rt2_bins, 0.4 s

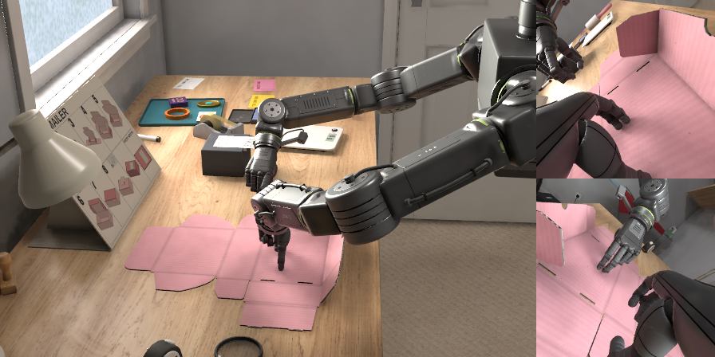R 567 -145 807, 0 20 -98, 6 98 20, 25, tips 13 13 91, 13 65 92, 5 36 62, -9 34 55, -18 33 50. L 509 26 764, 1 -1 -100, -18 98 -1, 61, tips 12 -2 104, 19 -75 105, 5 -76 105, -8 -34 55, -18 -33 49. Base. Camera 285 1382 1590, 16 -89 -43, -99 -17 -2

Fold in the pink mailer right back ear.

0 137 125 105 133 128 129 175 128 128 128 128 128 128 128 128 128 128 128 128 128 128 128 128 128 128 128 128 128 68 128 128 128 128 128 128 128 128 128 128 128 128 128 128 128 128 128 128
